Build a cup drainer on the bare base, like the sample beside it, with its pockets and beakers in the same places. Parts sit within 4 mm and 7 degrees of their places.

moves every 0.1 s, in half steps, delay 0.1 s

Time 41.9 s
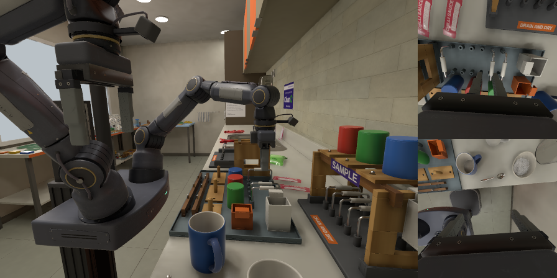C510 R457513336500600500487500401110e383468357 L543558410500600500487500401024e490489465

hold
hold
hold
hold
hold
L498498505
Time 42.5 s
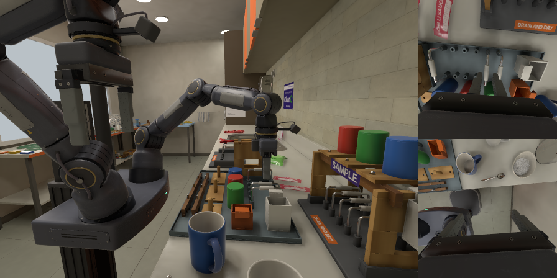C510 R457513336500600500487500401110e383468357 L544561408500600500486500401024e491489465

hold
hold
L499498503
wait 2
L497516503
L497536503
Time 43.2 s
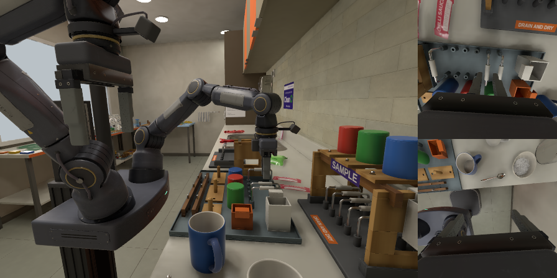C510 R457513336500600500487500401110e383468357 L544562408500600500486500401024e491489465

L500546504
L499542503
L499526503
L497510503
hold
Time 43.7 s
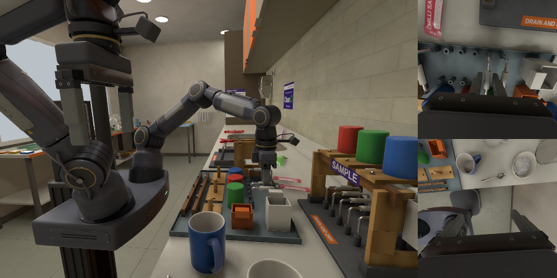C510 R457513336500600500487500401110e383468357 L544571409500600500486500401024e492491465

L499498503500500500476
hold
hold
hold
hold
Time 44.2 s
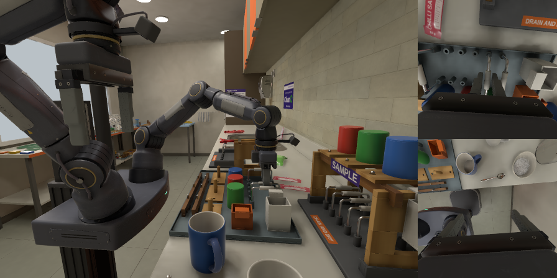C510 R457513336500600500487500401110e383468357 L544571409500600500486500401011e492492465

hold
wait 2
L499468503e498498507
L497436503
L497406510
L495396521
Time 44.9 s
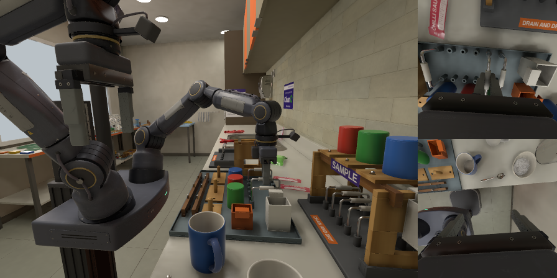C510 R457513336500600500487500401110e383468357 L544563409500600500486500401011e491489466

L491404550
L486424582
L484436600
L483436603
L483436601
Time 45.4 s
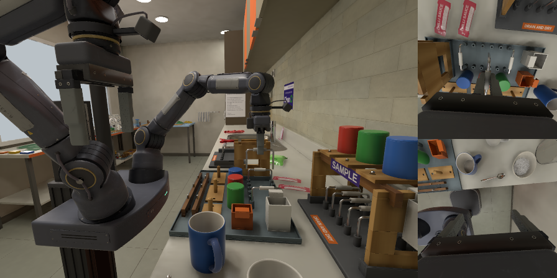C510 R457513336500600500487500401110e383468357 L542541426501600500486500401011e483477481

L483438601
L483442603
L485446606
L484454609
L482466611
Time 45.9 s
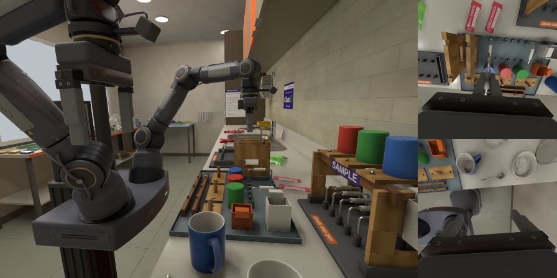C510 R457513336500600500487500401110e383468357 L538527452500600500486500401011e471469498

L481480614
L479496615
L481512614
L482528611
L482544605
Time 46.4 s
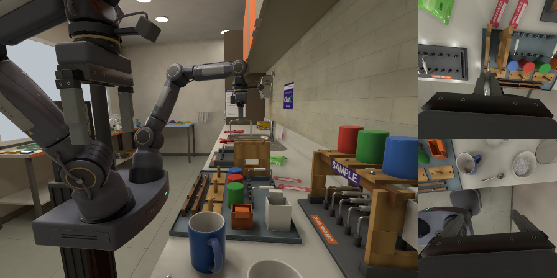C510 R457513336500600500487500401110e383468357 L534525482500600500486500401011e459465510

L483554601
L484562598
L485564596
L485566596
L484566594
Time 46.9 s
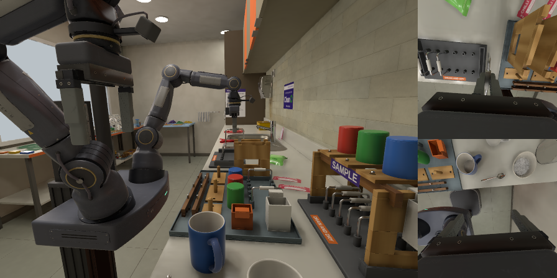C510 R457513336500600500487500401110e383468357 L530541507500600500486500401011e454465517

L483566592
L483568592
L488564569
L493560543e516514520
L496536519
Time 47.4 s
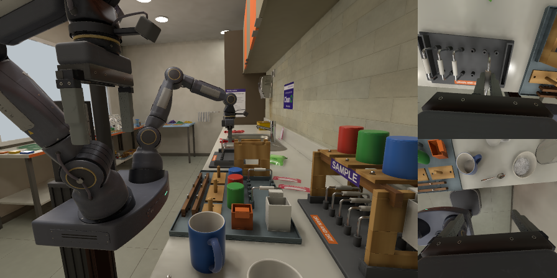C510 R457513337500600500487500401110e383468357 L527558528500600500487500401011e457468522

L498510505
hold
hold
hold
hold
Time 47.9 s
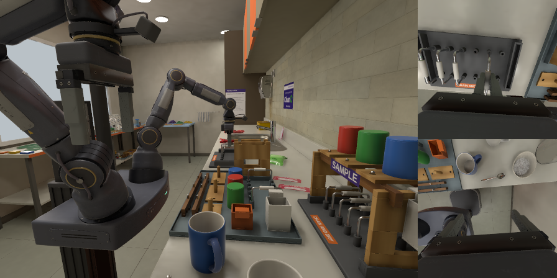C510 R457513336500600500487500401110e383468357 L527561530500600500486500401011e457469522

hold
L499500496
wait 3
L496502501
L497506503500498500500
L497514503
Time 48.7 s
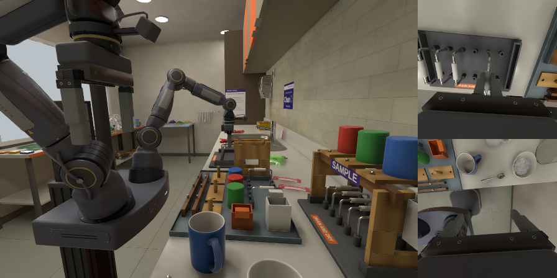C510 R457513336500600500487500401110e383468357 L527562529500600500487500401011e457469522

L498520501
L497514499
L498506501
hold
hold
L497510499
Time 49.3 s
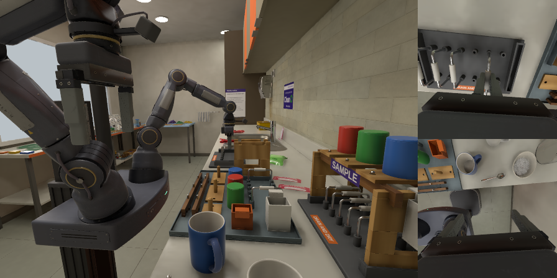C510 R457513336500600500487500401110e383468357 L527565530500600500487500401011e458470523

L497520499
L497526499
L498526501
L498518501
hold
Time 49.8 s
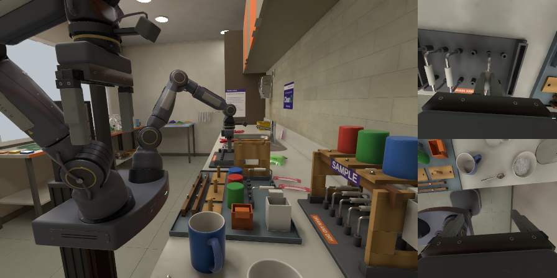C510 R457513336500600500487500401110e383468357 L527569529500600500487500401011e460471523

hold
L498506501501500502510
hold
hold
L498502501
hold
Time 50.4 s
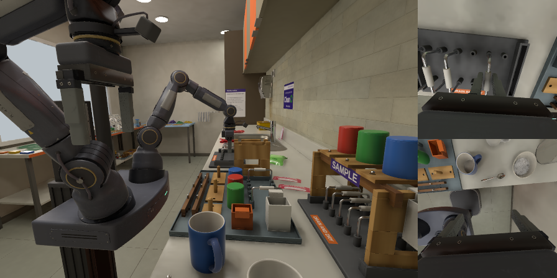C510 R457513336500600500487500401110e383468357 L527570529499600500487500401021e461471523

hold
L498470501
L497438499499500498503
L500408494
L501402480
L505418447
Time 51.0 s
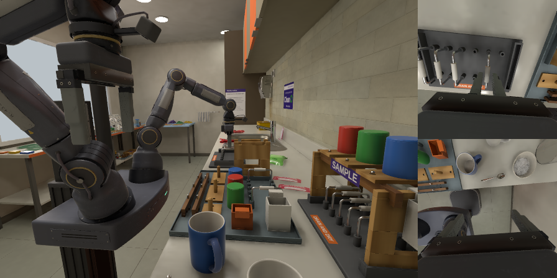C510 R457513337500600500487500401110e383468357 L527557529500600500487500401021e455467521

L508446414
L512458395
L512462395
L512464391
L512466391
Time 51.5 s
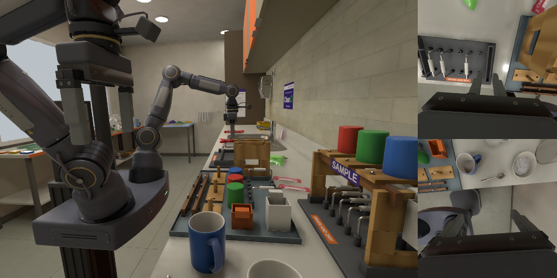C510 R457513336500600500487500401110e383468357 L530544508500600500487500401024e454465517

L512472391
L513476388
L513482388
L513488388
L512496386
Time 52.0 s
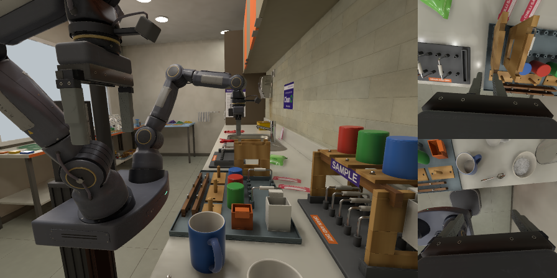C510 R457513336500600500487500401110e383468357 L534537476500600500487500401024e464467507

L511502389
L513510388
L512516391
L511524393
L511528393e548532439
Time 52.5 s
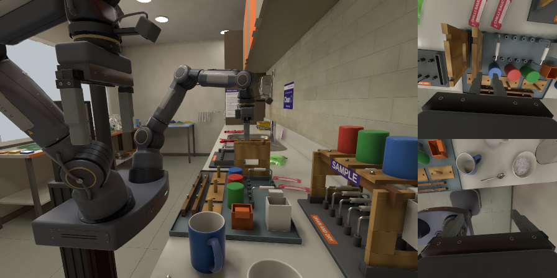C510 R457513336500600500487500401110e383468357 L537539450500600501487501401024e474470496

L512534395
L513538394
L512538395497502499500
L512540395
L512538397
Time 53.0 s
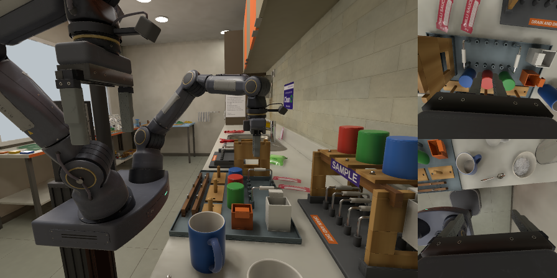C510 R457513336500600500487500401110e383468357 L540549419500600500487500401024e487482473

L511540400500500500500
L508546424
L505548456
L503530484
hold
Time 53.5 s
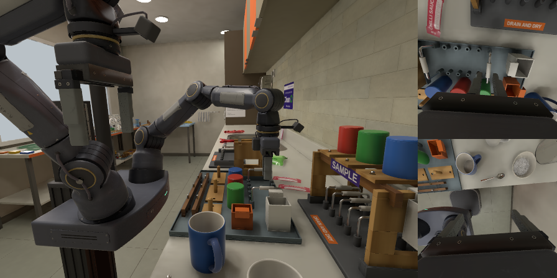C510 R457513336500600500487500401110e383468357 L543561400499600500487500401024e491494458

hold
L499498503
hold
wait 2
L498498505
hold
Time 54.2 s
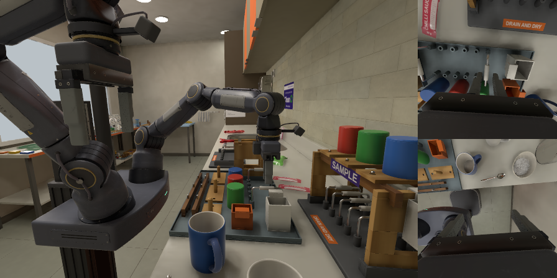C510 R457513336500600500487500401110e383468357 L543561399500600500487500401024e491494458

hold
hold
L499518503
L497536503
L498546505
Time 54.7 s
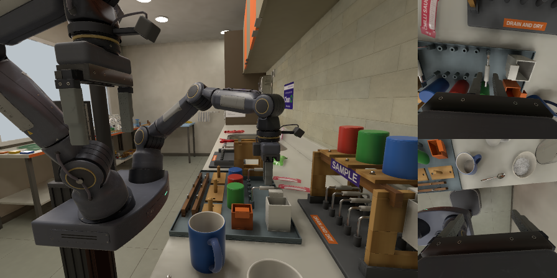C510 R457513336500600500487500401110e383468357 L543564400500600500487500401024e491494458

L499540503
L499524503
L497508503
hold
L499498503500500500476
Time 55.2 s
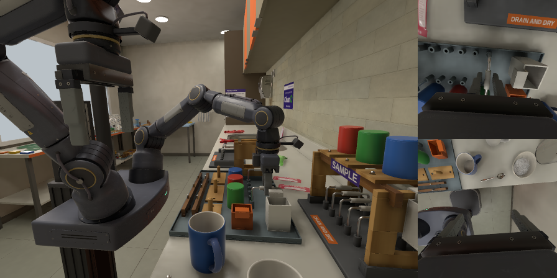C510 R457513336500600500487500401110e383468357 L542571400500600500487500401024e492496458

hold
hold
hold
hold
hold
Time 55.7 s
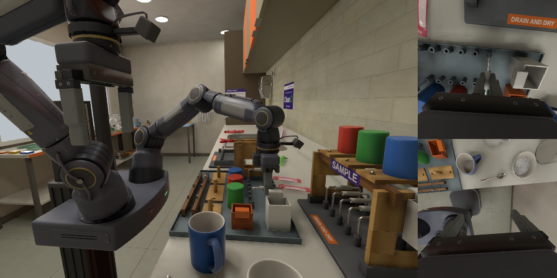C510 R457513336500600500487500401110e383468357 L543571400500600500487500401011e492496458

hold
hold
L498468501
L497436503
L496402506
L496394517
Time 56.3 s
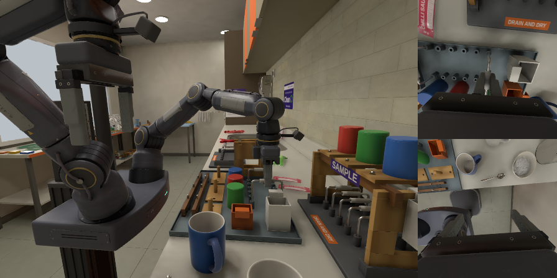C510 R457513336500600500487500401110e383468357 L542560400500600500487500401011e490492458

L492406548
L487432584e482444575
L485444606500500500500e478442594
L481448608
L480448606
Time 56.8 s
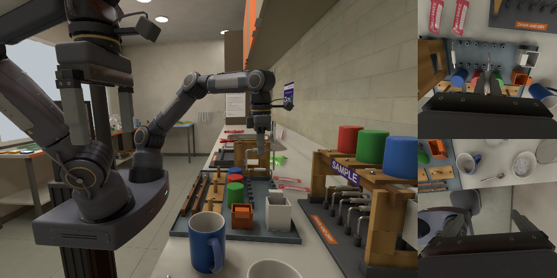C510 R457513336500600500487500401110e383468357 L540541420500600500486500401011e484479476

L483448607
L483448607
L484450609
L482452610
L482456611
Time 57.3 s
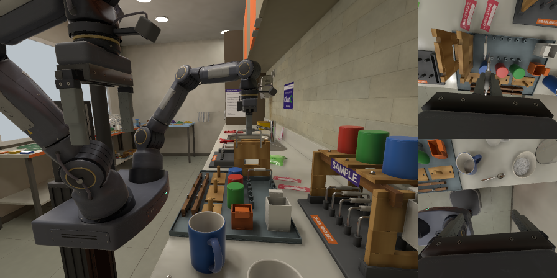C510 R457513336500600500487500401110e383468357 L536528448500600500487500401011e473469495

L481464612
L481474612
L482488616
L482504616
L482526610
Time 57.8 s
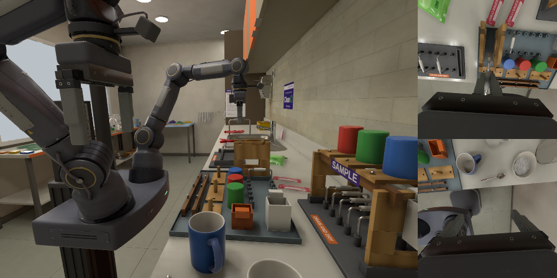C510 R457513336500600500487500401110e383468357 L532524477500600500486500401011e460465509

L481544603
L483562596
L485572591
L486578587
L486580587
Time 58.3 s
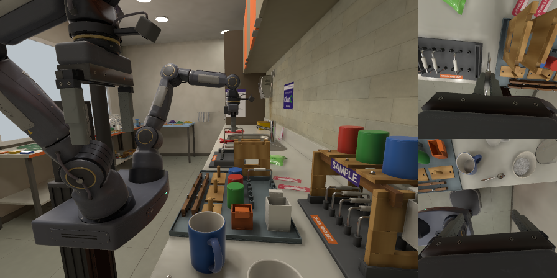C510 R457513336500600500487500401110e383468357 L529538500500600500486500401011e454464515

L487580584
L487578580
L489574560
L492564535
L495536515
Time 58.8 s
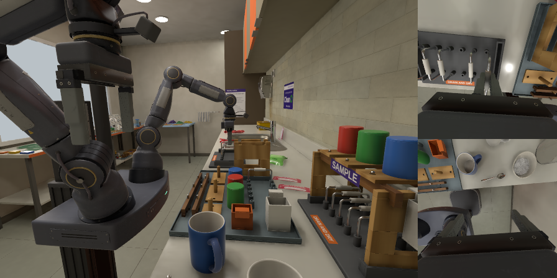C510 R457513337500600500487500401110e383468357 L526558519500600500486500401011e455466519

L498512505
L498498501
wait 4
L499498498
hold
L497498499
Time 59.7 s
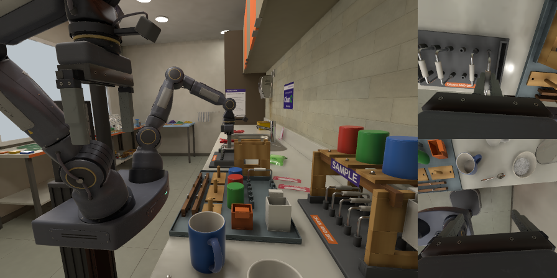C510 R457513336500600500487500401110e383468357 L526562520500600500487500401011e456467520

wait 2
L498502501
L496508501
L496516501500498500500
L498520501
L498516501
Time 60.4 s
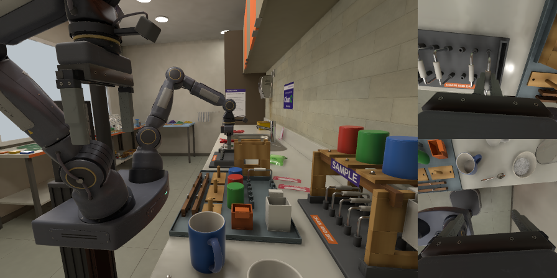C510 R457513336500600500487500401110e383468357 L526563520500600500487500401011e457467520

hold
hold
hold
L497512499
L497522499
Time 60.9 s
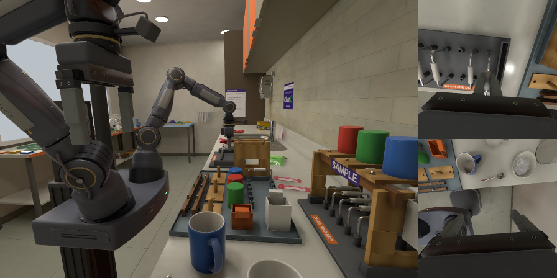C510 R457513336500600500487500401110e383468357 L526565520500600500487500401011e458468520

L497528499
L498528501
L498522501
hold
hold
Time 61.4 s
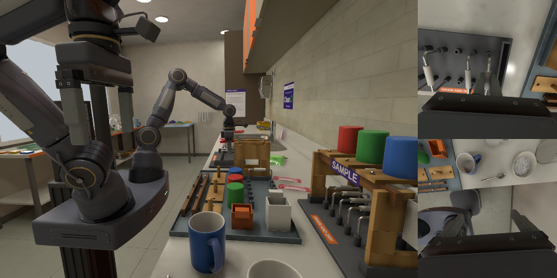C510 R457513336500600500487500401110e383468357 L526570519500600500487500401011e460469520

hold
L496506501500500500510
hold
hold
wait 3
L499470498
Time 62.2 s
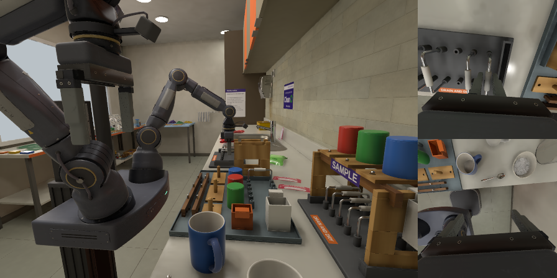C510 R457513336500600500487500401110e383468357 L526571520500600500487500401021e460469520

L499440498499500498509
L502412493
L505402485
L519418454
L534440425
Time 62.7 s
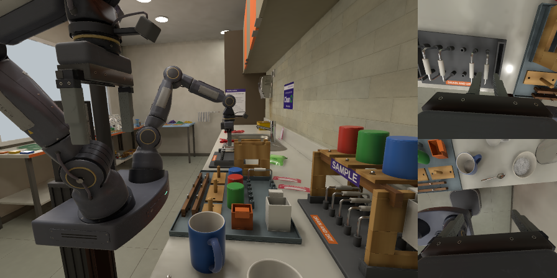C510 R457513336500600500487500401110e383468357 L527552517501600500488500401030e454465518

L542458407501502502500
L543460405
L542460407
L541458405e548514475
L541458405
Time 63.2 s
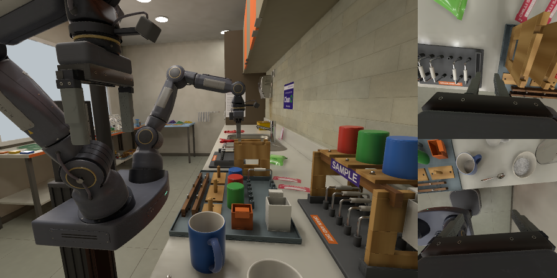C510 R457513336500600500487500401110e383468357 L538541494500600500487500401030e464468512

L540462408
L531486428
L519510454
L508514482
L500506496
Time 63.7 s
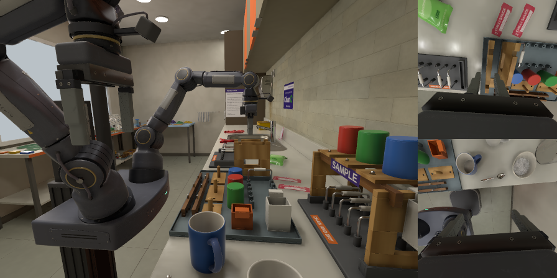C510 R457513336500600500487500401110e383468357 L546537475500600500487500401030e474471505

hold
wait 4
L499500503
hold
hold
hold
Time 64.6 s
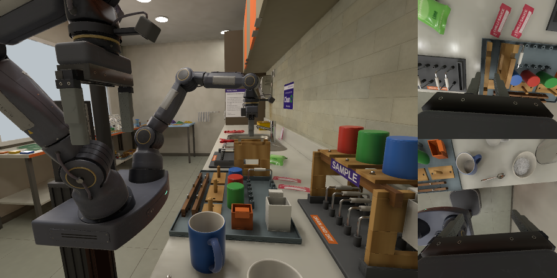C510 R457513336500600500487500401110e383468357 L546538475500600500487500401030e474471505

L496514501
L496532501
L499548503
L499554503
L497550503
L496538501
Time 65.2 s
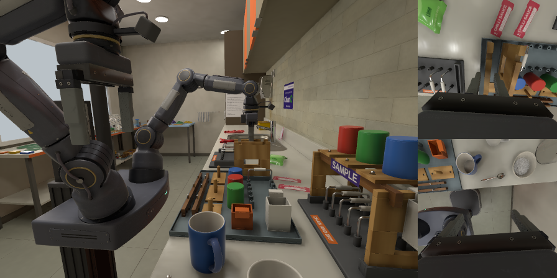C510 R457513336500600500487500401110e383468357 L546547475500600500486500401030e475472505

L498522501
L498508501
hold
L498498501500500500470
hold
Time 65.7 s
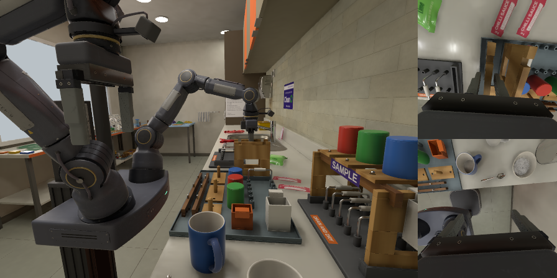C510 R457513336500600500487500401110e383468357 L546552475500600500487500401030e476473505

hold
hold
hold
hold
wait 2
L496468501
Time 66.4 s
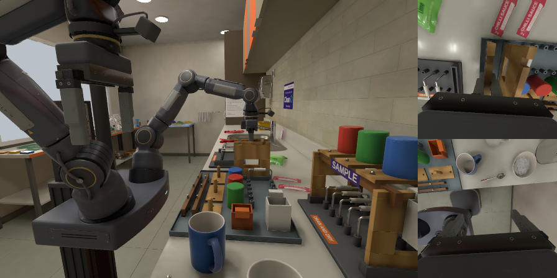C510 R457513336500600500487500401110e383468357 L546552475500600500487500401012e476473505

L496436501
L499404503
L497392510
L492412548
L488448588
